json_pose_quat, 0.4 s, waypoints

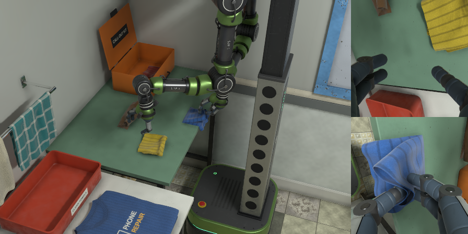R 200 58 51, 67 0 -74, 74 0 67, 0, tips 0 -7 146, 12 5 147, -12 5 147. L 403 401 157, 44 -16 -88, -83 30 -47, 62, tips 0 40 146, 12 -39 147, -12 -39 147. Base. Camera -290 1824 1401, 27 -75 -60, -94 -34 1
{"right": {"position": [0.200, 0.058, 0.051], "rotation": [0.253, 0.661, 0.660, 0.252], "gripper": 0.000, "thumb": [0.000, -0.007, 0.146], "index": [0.012, 0.005, 0.147], "middle": [-0.012, 0.005, 0.147]}, "left": {"position": [0.403, 0.401, 0.157], "rotation": [0.140, -0.559, 0.793, -0.198], "gripper": 0.062, "thumb": [0.000, 0.040, 0.146], "index": [0.012, -0.039, 0.147], "middle": [-0.012, -0.039, 0.147]}, "base": [0.000, 0.000, 0.000]}

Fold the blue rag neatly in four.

{"right": {"position": [0.189, 0.058, 0.038], "rotation": [0.263, 0.657, 0.656, 0.263], "thumb": [0.000, 0.016, 0.133], "index": [0.012, -0.013, 0.138], "middle": [-0.012, -0.014, 0.138]}}
